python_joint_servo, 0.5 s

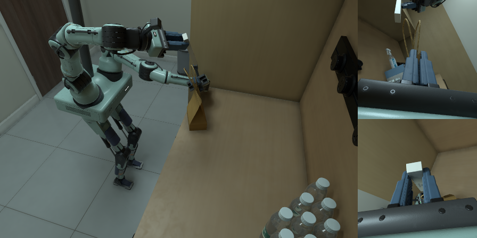R joints 17 13 7 54 47 66 141, 521 -257 450, 71 65 -26, 50 -73 -48, 23. L joints -32 98 -95 50 27 -115 -126, 529 -100 195, -7 -79 60, -81 -31 -50, 6. Torso joints 323. Camera 725 -972 801, -21 70 -68, 96 29 0
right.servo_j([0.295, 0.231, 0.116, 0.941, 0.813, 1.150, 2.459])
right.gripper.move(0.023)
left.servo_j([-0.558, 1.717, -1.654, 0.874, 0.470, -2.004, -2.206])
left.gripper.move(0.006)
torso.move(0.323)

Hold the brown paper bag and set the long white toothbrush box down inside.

right.servo_j([0.305, 0.234, 0.116, 0.933, 0.825, 1.170, 2.454])
right.gripper.move(0.017)
left.servo_j([-0.558, 1.718, -1.655, 0.869, 0.470, -2.003, -2.213])
left.gripper.move(0.000)
